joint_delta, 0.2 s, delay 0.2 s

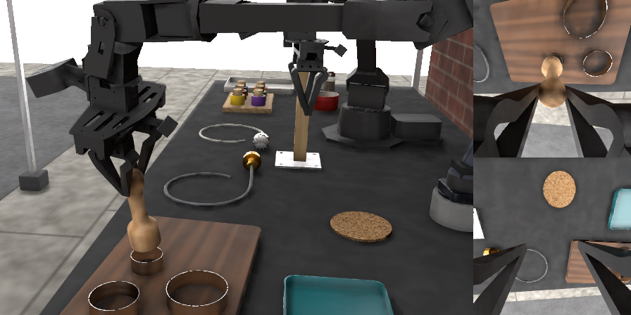R joints 64 31 51 1 95 66, 281 -7 957, 0 6 -100, 4 100 6, 66. L joints 26 29 63 10 79 8, 521 212 909, 6 -21 -98, 29 94 -18, 28. Camera 388 782 1146, 0 -94 -34, -100 -1 2

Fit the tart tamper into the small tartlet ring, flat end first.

L500500507503492497490
